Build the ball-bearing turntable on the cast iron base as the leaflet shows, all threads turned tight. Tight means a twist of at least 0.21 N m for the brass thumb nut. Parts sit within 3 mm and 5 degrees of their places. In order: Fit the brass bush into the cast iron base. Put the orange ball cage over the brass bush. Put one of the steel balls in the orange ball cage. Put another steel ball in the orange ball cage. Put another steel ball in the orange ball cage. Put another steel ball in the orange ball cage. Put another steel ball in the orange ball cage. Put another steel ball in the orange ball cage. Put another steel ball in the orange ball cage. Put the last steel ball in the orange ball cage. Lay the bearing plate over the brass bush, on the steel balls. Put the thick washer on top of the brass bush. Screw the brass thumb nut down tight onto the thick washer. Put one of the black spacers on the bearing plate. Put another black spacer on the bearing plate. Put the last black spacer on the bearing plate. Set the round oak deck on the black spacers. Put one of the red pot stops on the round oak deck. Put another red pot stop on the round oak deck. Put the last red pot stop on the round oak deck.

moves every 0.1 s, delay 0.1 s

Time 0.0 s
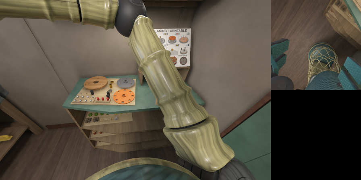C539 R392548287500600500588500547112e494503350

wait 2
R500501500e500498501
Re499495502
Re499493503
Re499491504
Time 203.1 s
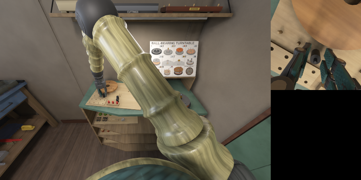C539 R425642409500600500599500517032e473503334

R500500499500500500500
hold
hold
hold
R500492500
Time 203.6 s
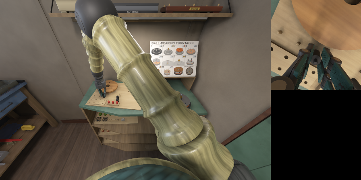C539 R425643408500600500599500517019e472503333

R501485500
R504477499
R509472498
R518472497
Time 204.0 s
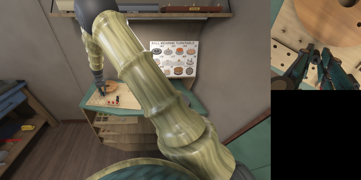C539 R426637408500600500599500517019e474500331

R528478495
R539484494
R547488493
R551493492
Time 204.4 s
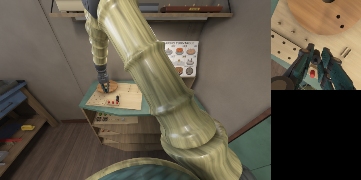C539 R438627407500600501599500517019e483490328

R552496491
R553498491
R553498492
R554498491
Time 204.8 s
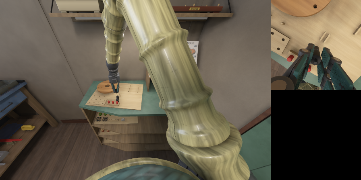C539 R461625403499600501599501517019e497481327

R554498492
R553498491
R552498492
R552497492
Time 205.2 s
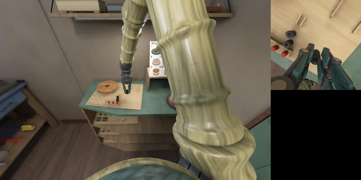C539 R484624400499600500599501517019e512474327

R553498492
R554498492
R553498492
R553497492
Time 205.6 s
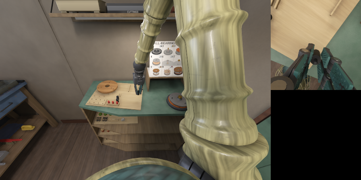C539 R508623397499600500599501517019e527470326

R553497491
R554498491
R553498492
R553498492
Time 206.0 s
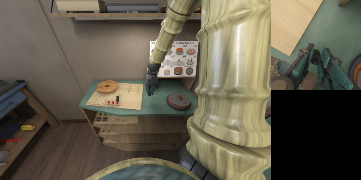C539 R531622393499600500599501517019e543467324

R553498492
R554497492
R554497492
R553498492
